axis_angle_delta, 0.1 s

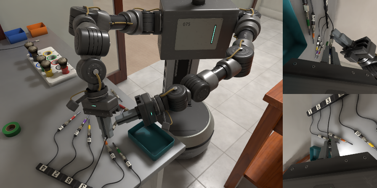R 680 -403 91, 38 16 -91, -45 -82 -34, 10. L 627 -367 92, 26 -94 -21, 3 -21 98, 7. Camera 1113 -308 645, -74 2 -67, 3 100 0

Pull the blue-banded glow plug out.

right position: 0.0 0.0 0.0; rotation: 0.91 0.42 -0.04 0.1; gripper: 0.0
left position: -0.3 0.1 0.1; gripper: 0.0
